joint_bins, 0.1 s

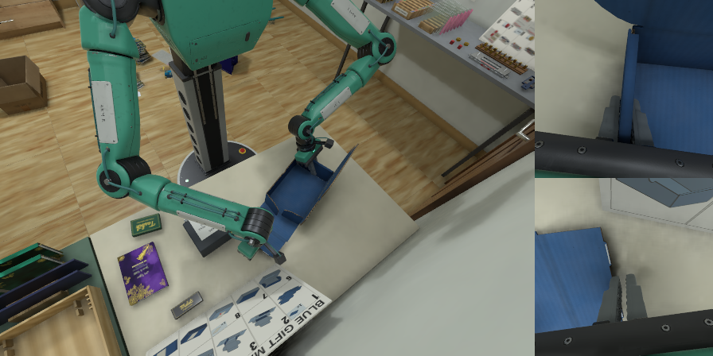R joints 35 27 -47 82 42 -91 18, 603 -218 828, 1 0 -100, 30 -95 0, 7. L joints 60 34 -110 109 22 -79 109, 497 157 823, 48 17 -86, 24 -97 -6, 11. Torso joints 773. Base. Camera 749 -364 1613, -36 37 -86, 61 79 9

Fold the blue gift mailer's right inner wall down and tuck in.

129 128 129 131 129 125 130 22 128 128 128 128 128 128 128 19 128 128 128 128
